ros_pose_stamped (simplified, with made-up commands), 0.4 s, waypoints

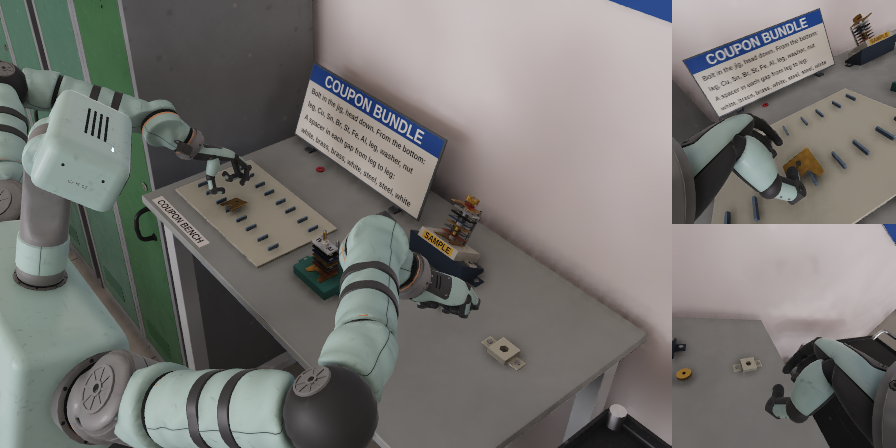R 570 -307 156, 29 24 -93, 65 -76 0, 10, tips 14 23 90, 14 56 92, 5 36 62. L 564 298 33, 1 -44 -90, -100 -2 0, 22, tips 14 -16 90, 13 -64 91, 6 -37 63. Base. Camera -45 -854 937, 48 63 -61, 80 -60 0
right_pose: {position: {x: 0.5698, y: -0.3069, z: 0.1562}, orientation: {x: -0.921, y: -0.339, z: -0.180, w: 0.066}}
right_gripper: {position: 0.0103}
right_thumb: {thumb_x: 0.0142, thumb_y: 0.0231, thumb_z: 0.0902}
right_index: {index_x: 0.0143, index_y: 0.0559, index_z: 0.0918}
right_middle: {middle_x: 0.0054, middle_y: 0.0362, middle_z: 0.0621}
left_pose: {position: {x: 0.5639, y: 0.2978, z: 0.0329}, orientation: {x: 0.695, y: -0.683, z: 0.160, w: 0.158}}
left_gripper: {position: 0.0220}
left_thumb: {thumb_x: 0.0137, thumb_y: -0.0156, thumb_z: 0.0904}
left_index: {index_x: 0.0135, index_y: -0.0635, index_z: 0.0912}
left_middle: {middle_x: 0.0056, middle_y: -0.0369, middle_z: 0.0627}
base: {forward: 0.0000, left: 0.0000, turn_left: 0.000}

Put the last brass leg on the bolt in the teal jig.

right_pose: {position: {x: 0.5702, y: -0.3071, z: 0.1559}, orientation: {x: -0.921, y: -0.339, z: -0.180, w: 0.065}}
right_gripper: {position: 0.0106}
right_thumb: {thumb_x: 0.0143, thumb_y: 0.0225, thumb_z: 0.0904}
right_index: {index_x: 0.0145, index_y: 0.0557, index_z: 0.0913}
right_middle: {middle_x: 0.0054, middle_y: 0.0362, middle_z: 0.0626}
left_pose: {position: {x: 0.5639, y: 0.2867, z: 0.0021}, orientation: {x: 0.695, y: -0.682, z: 0.160, w: 0.159}}
left_gripper: {position: 0.0225}
left_thumb: {thumb_x: 0.0133, thumb_y: -0.0148, thumb_z: 0.0903}
left_index: {index_x: 0.0133, index_y: -0.0637, index_z: 0.0912}
left_middle: {middle_x: 0.0056, middle_y: -0.0369, middle_z: 0.0629}
base: {forward: 0.0000, left: 0.0001, turn_left: 0.000}
